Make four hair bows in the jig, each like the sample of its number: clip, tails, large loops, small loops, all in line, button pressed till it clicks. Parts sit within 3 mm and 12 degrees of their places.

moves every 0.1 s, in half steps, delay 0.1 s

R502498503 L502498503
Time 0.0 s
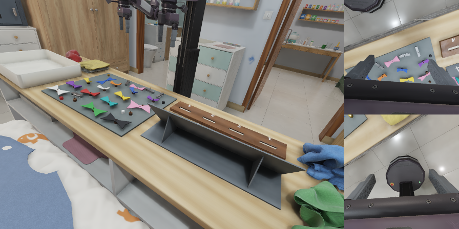C531 R427535550500600500448500585110e464506629 L497533465500600500552500415110e563436483

B500502498
L499498503 B500508492
B501516485
R502500499 L502500499 B502524477
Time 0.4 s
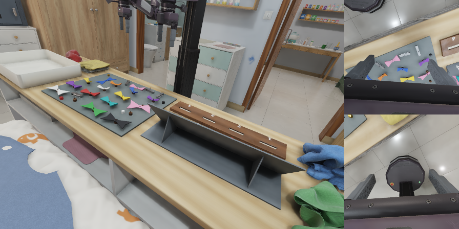C531 R427535550500600500449500586110e465506628 L495533464500600500550500414110e562436481

B503531470
B503538464
B504543459
B505547455
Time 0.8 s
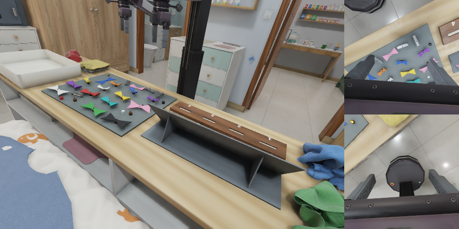C531 R428535545500600500458500591110e472506621 L488533453500600500542500409110e556436466

B505550452
B505552450
B505553449
B506553449
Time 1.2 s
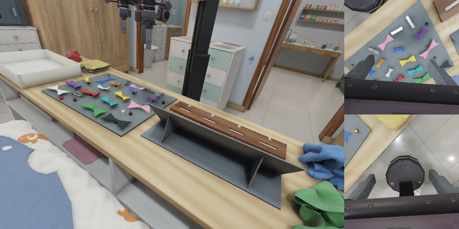C531 R428535539500600500472500596110e483506608 L474533439500600500528500404110e544436442

B505551450
B505548453
B504544458
B504539463
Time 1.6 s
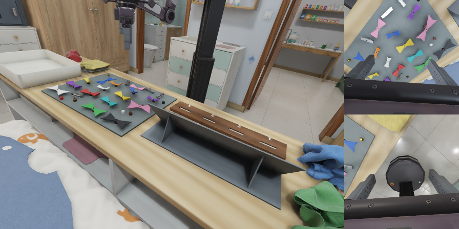C531 R428535533500600500487500599110e492506593 L458533428500600500513500401110e527436420

B503533468
B502527474
B501519481
B501511489
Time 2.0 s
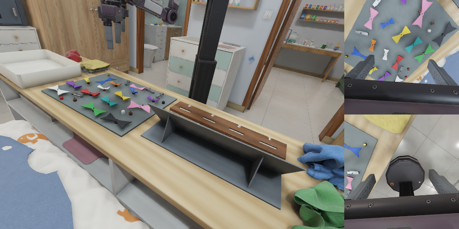C531 R427535529500600500496500600110e497506582 L447533422500600500504500400110e514436407

hold
hold
hold
hold
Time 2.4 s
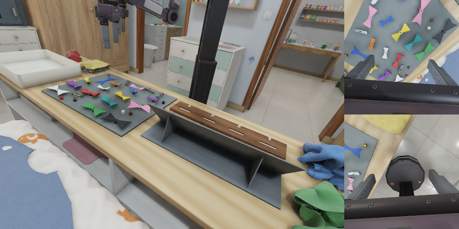C531 R427535530500600500497500600110e498506580 L446533422500600500503500400110e512436404

hold
L502500499
R501502502 L501502502
R503512505e496512498 L502510503e496514500
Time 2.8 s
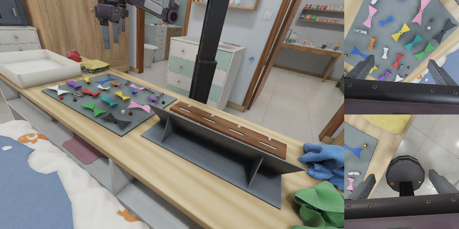C531 R427535529500600500497500600110e498506580 L446533421500600500503500400110e512436404

R503524505e496526498 L503520505e497526499
R502534503e495536496 L502532503e497538499
R501540502e496540498 L501540502e496542500
R503550501e499542498 L503550501e494544502
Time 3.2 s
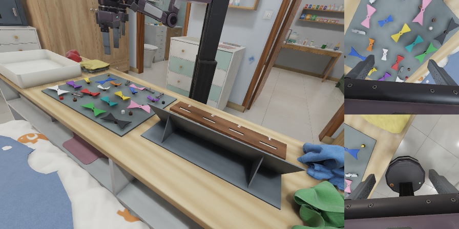C531 R427542529500600500497500600110e498511580 L446540421500600500503500400110e512441404

R503550501e499540498 L501548502e494544502
R502544503e498538497 L502542503e496542500
R502538503e498538497 L504538502e496540500
R502538503e496538498 L502538503e496540500
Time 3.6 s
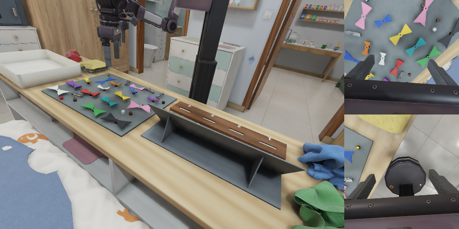C531 R427551529500600500497500600110e498520580 L446549421500600500503500400110e511451404

R501536502e496538498 L501536502e496538500
R501538502e496538498 L501538502e496538500
R503538501e496538498 L501536502e497540499
R504538502e496538498 L504536502e497540499
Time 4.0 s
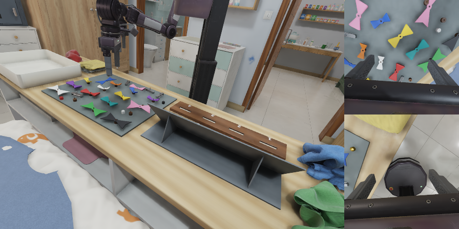C531 R427560529500600500497500600110e498529580 L446558421500600500503500400110e511459404

R502538503e496538498 L504538502e496540500
R501538502e498538497 L501538502e496540500
R501538502e495538496 L501536502e496540500
R501538502e496540498 L501536502e497540499
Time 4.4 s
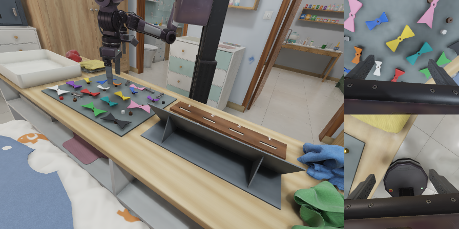C531 R427570529500600500497500600110e498537580 L446568421500600500503500400110e511468404

R502540503e496540498 L504538502e497542499
R501536502e496538498 L504536502e497542499
R503534501e496538498 L501534502e496540500
R503530501e495538496 L501530502e497538499
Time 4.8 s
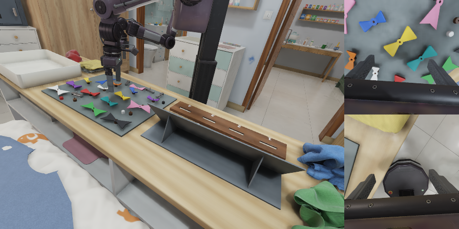C531 R427578529500600500497500600110e498546580 L446575421500600500503500400110e511477404

R502520503e495532496 L501520502e500532500
R502508503 L504508502
hold
hold
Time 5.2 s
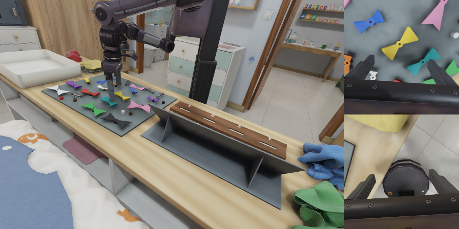C531 R427582529500600500497500600110e498553580 L446580421500600500503500400110e512483404

hold
hold
R502500506500502500500 L509498504500512500460
R501500513 L519496507500524500460
R502498522500504500500 L525496510500530500460
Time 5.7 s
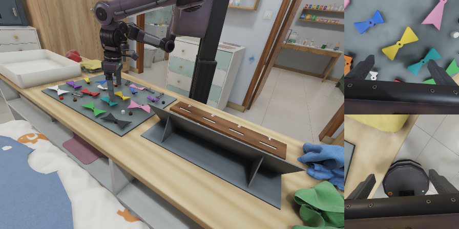C531 R427583530500600500497500600110e498553580 L447580422500600500499500400110e512483404

R500498531500508500500 L529494512500534500500
R500500538500510500500 L529492512500536500500
R501500542500510500500 L529492512500538500460
R500500548500512500500 L529492512500538500460
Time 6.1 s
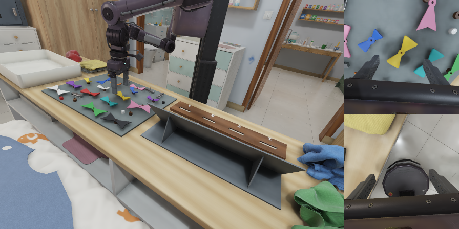C531 R427582536500600500503500600110e500553582 L452579424500600500474500403083e517483404

R501498549500512500500 L531490511500538500460
R500498552500512500500 L531492511500538500460
R500500552500514500500 L531494511500536500460
R501500549500512500500e515504505 L529496512500536500465
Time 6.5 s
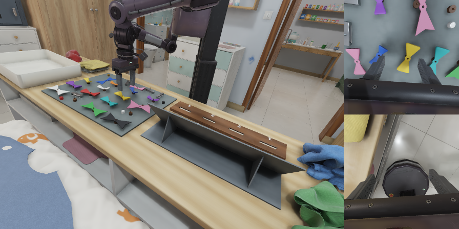C531 R426582545500600500510500599110e502555587 L458578426500600500450500413067e523482404

R500500545500510500500e515504502 L529496512500538500500
R500500538500510500500e509502506 L529498512500538500500
R500498533501508502500e504502510 L529498512500536500500
R502500525500506500500 L531498511500536500500
